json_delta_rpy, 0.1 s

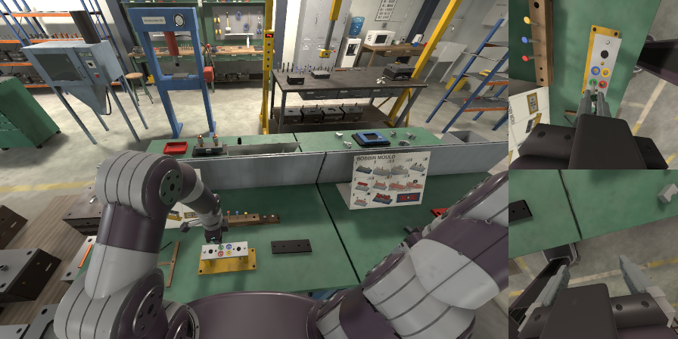R 239 -500 258, 0 0 -100, 0 -100 0, 94. L 340 127 200, 1 0 -100, -100 -7 -1, 12. Base. Camera 24 -3 860, 72 -1 -69, -2 -100 0

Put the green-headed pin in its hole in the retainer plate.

{"left": {"position": {"x": 0.0, "y": 0.0, "z": -2.9}, "grip": 0.00}}
